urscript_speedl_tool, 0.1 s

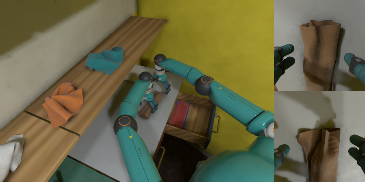R 95 787 780, 1 100 -1, 85 -1 -53, 98, tips 0 -58 145, 12 57 147, -12 57 147. L 2 785 629, 0 100 1, -81 0 59, 81, tips 0 50 146, 12 -49 146, -12 -49 146. Base. Camera 1659, -5 71 70, 100 7 0

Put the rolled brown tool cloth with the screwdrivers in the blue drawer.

speedl(in_tool([0.001, -0.001, 0.040, 0.00, 0.00, 0.00]), a=5) # right
rq_move(56) # right
set_thumb([0.000, 0.000, 0.000]) # right
set_index([0.000, 0.000, 0.000]) # right
set_middle([0.000, 0.000, 0.000]) # right
speedl(in_tool([0.000, 0.000, 0.038, 0.00, 0.00, 0.00]), a=5) # left
rq_move(89) # left
set_thumb([0.000, 0.000, 0.000]) # left
set_index([0.000, 0.000, 0.000]) # left
set_middle([0.000, 0.000, 0.000]) # left
set_base([0.000, 0.000, 0.00])
